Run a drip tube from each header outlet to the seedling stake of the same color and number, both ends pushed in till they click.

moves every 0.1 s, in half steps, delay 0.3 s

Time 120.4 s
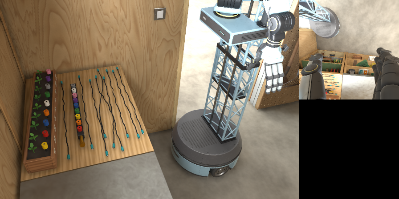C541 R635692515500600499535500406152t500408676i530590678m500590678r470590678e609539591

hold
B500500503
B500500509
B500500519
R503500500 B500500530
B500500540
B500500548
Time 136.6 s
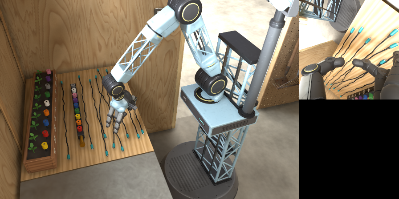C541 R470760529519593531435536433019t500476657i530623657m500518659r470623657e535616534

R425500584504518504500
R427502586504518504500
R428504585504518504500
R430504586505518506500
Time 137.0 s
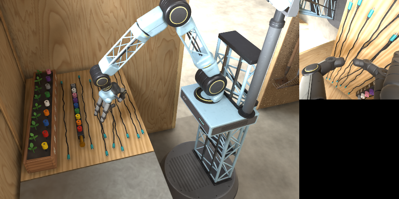C541 R456760544521593531426536442021t500477658i530625657m500521660r470625657e528619536

R430502586505520506500
R429504589505520506500
R429506589504518504500
R432508589503518506500
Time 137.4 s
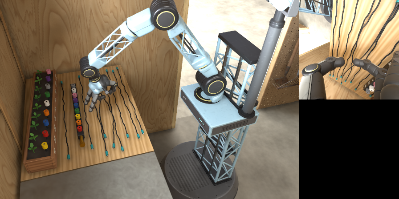C541 R441760562523592531418535454021t500477658i530625657m500521660r470625657e517626540

R432508589504518507500
R432508589504518507500
R431508587504518507500
R432508589502520509500
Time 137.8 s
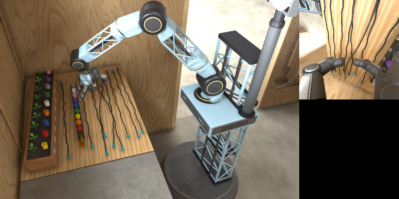C541 R424761583524592529411533469021t500477658i530625657m500521660r470625657e503636548

R434510590502520509500
R434510590502520509500
R432512589502520511500
R434516588502520511500
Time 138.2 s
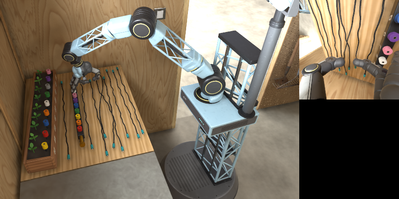C541 R411763599524593528406530481021t500477658i530625657m500521660r470625657e494645554

R440522582501518510500
R446530568502516509500
R458534546501512507500
R471530524500506506500
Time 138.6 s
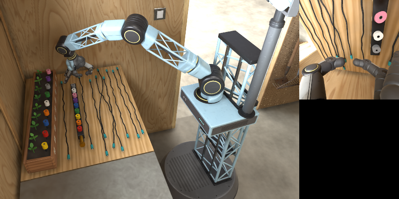C541 R397765618523594526403524496021t500477658i530625657m500521660r470625657e484659565

R483524508
R492514500
R496506498501500501500
hold
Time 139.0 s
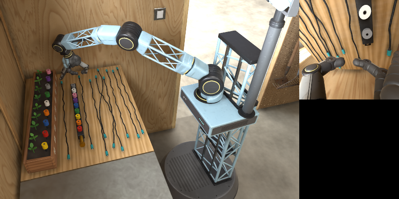C541 R388772629521595524402520505021t500477658i530625657m500521660r470625657e477673573

hold
hold
R490508501
R481520503
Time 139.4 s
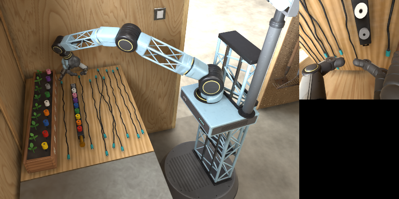C541 R387774629520595524402519506021t500477658i530625657m500521660r470625657e476674573

R477540505
R480548505
R487548501
R494542500
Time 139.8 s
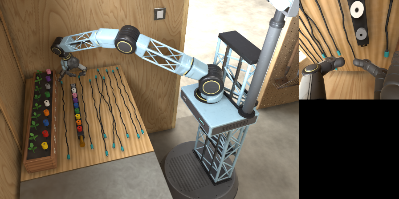C541 R384778630520595524402520506021t500477658i530625657m500521660r470625657e474680575

R499526499i500502498
R503512500i500502498
R514504503
R529500508i500502498
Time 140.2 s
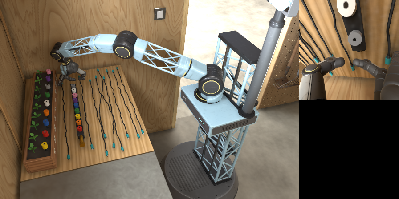C541 R382786630520595524402520506021t500477658i530623658m500521660r470625657e472686576

R546498515i500500499
R556496520i500499501
R564498523
R567500523
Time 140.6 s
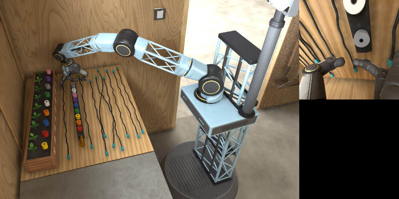C541 R387787632520595524402519505021t500477658i530625656m500521660r470625657e474680575

R568500524
R567498523
R564498523
R559500520
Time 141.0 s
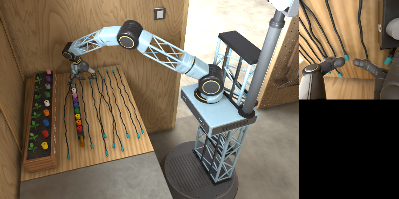C541 R401787637520595524402519505021t500477658i530626656m500521660r470625657e480668575

R547500516
R535496511
R518484505i500498501
R503468500i500499501
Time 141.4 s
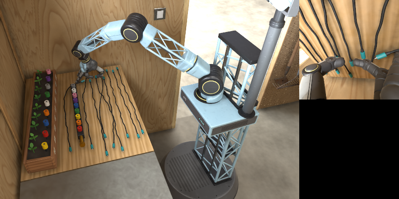C541 R413787641520595524402519505021t500477658i530625656m500521660r470625657e485659576

R492452497500500500500
R480444496500502503500i500501499
R447450492498506513500
R416466485498512521500
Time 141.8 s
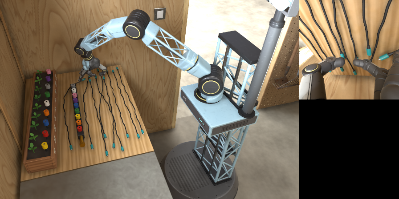C541 R415781641520595524402519505021t500477658i530625657m500521660r470625657e488656575

R396484481497516527500
R395494480497516530500
R412500483497512524500
R433508488499508514500
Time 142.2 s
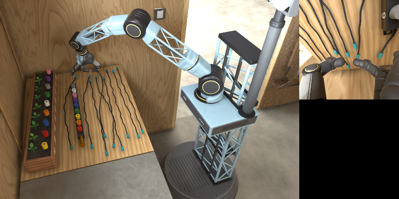C541 R399773639509597522401506513021t500477658i530625657m500521660r470625657e487657576

R456516494
R480518496501500504500
R496512498
hold
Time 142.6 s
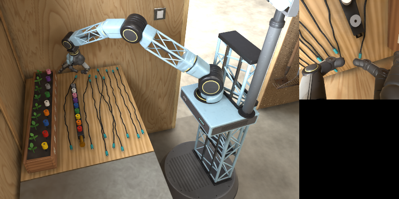C541 R384775636500598520402496519021t500477658i530625657m500521660r470625657e482664576

R500500500
hold
hold
hold
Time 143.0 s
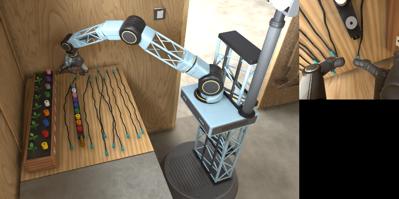C541 R383776636498598521402494519021t500477658i530625657m500521660r470625657e482665576

R495504513t500497500m500504500
R489506524500498500500t500493500m500507500
R484512536500496500500t500490500m500510500
R481512539500496500500t500491500m500509500
R484512536
R487510531499498501500
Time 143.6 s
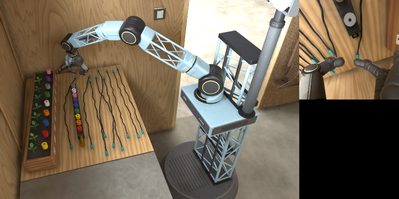C541 R382777639498598521402495518030t500473658i530625657m500525660r470625657e481668579

R491508519
R494502514i500499501
R495502507
Ri500501499
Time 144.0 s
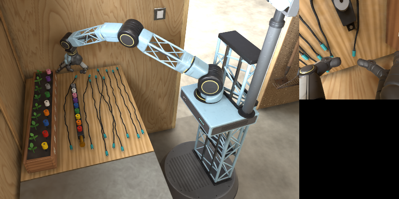C541 R379780645498598520401495516043t500466658i530625657m500533660r470625657e479673584

hold
hold
R497516500501502499500
R496532501
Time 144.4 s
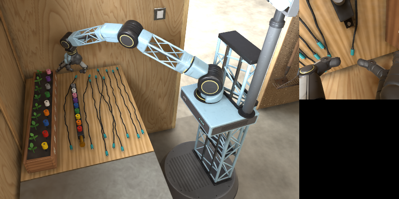C541 R378780647498598520401494516045t500465658i530624657m500533660r470625657e478675585

R493546501500502500500
R494544503500504500500i500499501
R497540500i500500501
R497532500t500504500m500498500
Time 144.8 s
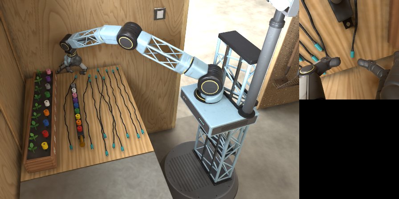C541 R377786648499598521402495517045t500465658i530624657m500533660r470625657e477679586

R500520500t500507500m500495500
R500512500t500510500m500491500
R501508499t500505500m500490500
R501508499t500503500m500495500
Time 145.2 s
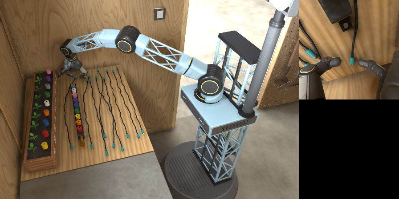C541 R377793648499598521402495519040t500468658i530624657m500531660r470625657e475684586

R500506500t500502500i500500499m500496500
R500506500
R500508500t500503500i500501499m500498500
R500506500t500503500m500497500
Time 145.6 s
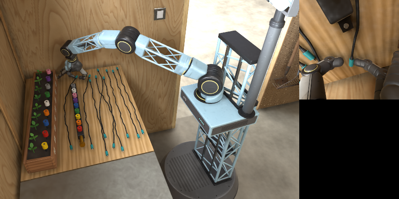C541 R377794648499598521402495519026t500474658i530624658m500523660r470625657e475684586

Rt500503500m500495500
Rt500504500m500495500
Rm500495500
Rt500503501m500495500
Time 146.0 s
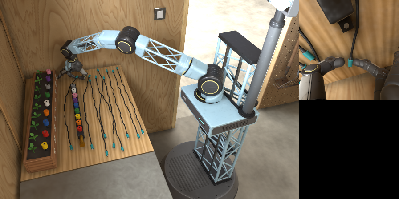C541 R377794648499598521402495519019t500476657i530625656m500519660r470625657e475685586

Rt500503501m500495500
Rt500504501m500495500
Rt500499500m500499499
Rt500508495i500496504m500485490r500498502
